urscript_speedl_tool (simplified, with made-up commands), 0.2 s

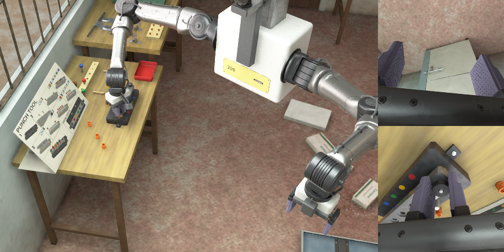R -270 1356 1485, -1 100 0, -71 -1 -71, 22. L 332 991 694, 0 100 0, 78 0 -62, 94. Base. Camera 1428, 2 70 72, 100 -2 0

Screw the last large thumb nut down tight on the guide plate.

right: speedl(in_tool([-0.004, 0.000, 0.001, -0.01, 0.03, 2.03]), a=5)
right: rq_move(254)
left: speedl(in_tool([0.000, 0.000, 0.000, 0.00, 0.00, 0.00]), a=5)
left: rq_move(0)
set_base([0.000, 0.000, 0.00])
